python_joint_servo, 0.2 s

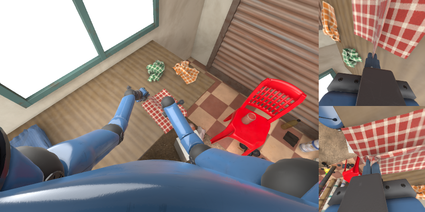R joints -26 14 70 -10 -81 -103, 494 -57 864, 11 -13 -99, 76 65 0, 6. L joints -3 22 48 31 -39 -155, 659 117 866, 54 -35 -77, -47 63 -62, 2. Torso joints 835. Base. Camera 95 3 1743, 47 2 -88, 4 -100 0
right.servo_j([-0.449, 0.237, 1.224, -0.169, -1.419, -1.805])
right.gripper.move(0.006)
left.servo_j([-0.046, 0.390, 0.841, 0.541, -0.678, -2.702])
left.gripper.move(0.002)
torso.move(0.835)
base.move(0.000, 0.000, 0.000)

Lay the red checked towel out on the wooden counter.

right.servo_j([-0.495, 0.233, 1.188, -0.184, -1.383, -1.750])
left.servo_j([-0.016, 0.374, 0.823, 0.575, -0.679, -2.760])
left.gripper.move(0.000)
